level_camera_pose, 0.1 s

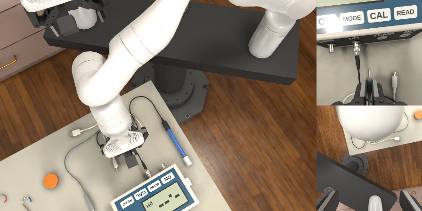R -165 515 337, 7 100 -4, -95 6 -31, 85. L -84 803 122, 13 95 -30, -92 0 -40, 8. Camera 880, -1 95 30, 100 1 0
R459629334507600496405506469085 L479701281513595470408500460008

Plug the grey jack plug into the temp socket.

L474703274517594469413500451000
